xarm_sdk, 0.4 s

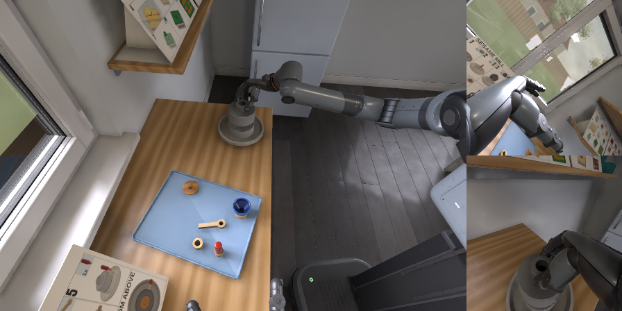R 481 -641 1036, 50 19 -84, 34 -94 -1, 39, tips 17 18 124, 26 74 125, 6 74 125, -14 43 57. L 585 44 1273, 14 -99 4, -99 -14 -1, 96, tips 17 13 122, 29 -106 124, 6 -107 125, -18 -107 121. Camera 598 85 1653, -7 -60 -79, -100 10 1
right.set_servo_cartesian([480.5, -640.7, 1035.6, -179.3, -32.5, 19.7])
right.set_gripper_position(350)
right.move_thumb(16.6, 17.7, 123.7)
right.move_index(26.0, 74.0, 124.7)
right.move_middle(5.6, 73.5, 124.8)
right.move_ring(-13.6, 43.1, 56.8)
left.set_servo_cartesian([585.1, 44.3, 1272.5, -10.0, -87.6, 108.2])
left.set_gripper_position(850)
left.move_thumb(16.8, 12.6, 122.0)
left.move_index(29.1, -105.9, 123.5)
left.move_middle(5.6, -106.9, 124.6)
left.move_ring(-18.0, -107.0, 121.0)

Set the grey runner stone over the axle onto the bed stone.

right.set_servo_cartesian([478.7, -639.1, 1029.5, -179.5, -32.5, 19.7])
right.set_gripper_position(222)
right.move_thumb(21.6, 49.9, 114.6)
right.move_index(25.0, 57.5, 120.7)
right.move_middle(5.6, 57.4, 119.5)
right.move_ring(-13.4, 42.8, 56.7)
left.set_servo_cartesian([583.7, 46.3, 1273.2, -11.3, -87.4, 109.6])
